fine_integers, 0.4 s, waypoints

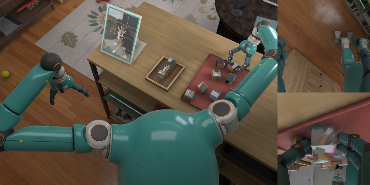R 476 -483 38, -26 52 -81, -90 -44 0, 46, tips 0 -32 145, 12 31 147, -12 31 147. L 306 346 244, 0 0 -100, 0 -100 0, 126, tips 0 75 145, 12 -74 147, -12 -74 147. Base. Camera -303 104 1191, 52 -4 -85, -16 -99 -5
47610,-48263,3812,-23039,14416,7454,4620,0,-3229,14532,1152,3107,14676,-1151,3095,14692,30633,34605,24383,31385,4,-41,12610,0,7514,14544,1152,-7405,14655,-1152,-7406,14654,0,0,0

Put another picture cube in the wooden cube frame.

47601,-48261,3834,-22998,14514,7420,3193,0,-2415,14534,1151,2311,14675,-1151,2142,14693,30633,34610,24379,31408,10,-2,12610,0,7514,14544,1151,-7405,14655,-1152,-7406,14654,-3,37,-2
